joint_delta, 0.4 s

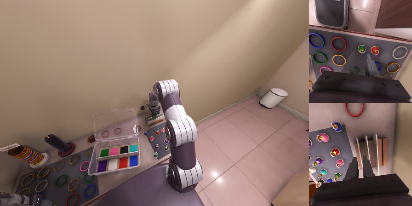R joints 11 34 21 86 1 39 79, 493 -267 939, 0 0 -100, 100 1 0, 17. L joints 52 23 20 121 0 17 -53, 248 429 927, -1 -1 -100, 3 100 -1, 31. Torso joints 735. Base. Camera 15 -35 1615, 64 -32 -70, -44 -90 0

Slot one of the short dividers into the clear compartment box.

R500537517486492457506500 L500500500500500500499500 B500500500
